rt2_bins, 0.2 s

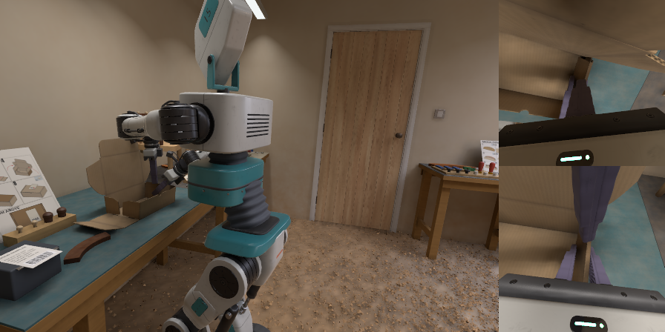R 504 -128 38, 70 11 -70, 15 -99 0, 25. L 519 -127 92, 2 -9 -100, 55 -83 9, 0. Base. Camera -419 777 434, 43 -88 -20, -89 -45 5

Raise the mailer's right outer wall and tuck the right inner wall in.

0 128 128 128 128 128 128 207 128 128 122 128 128 128 255 128 128 128
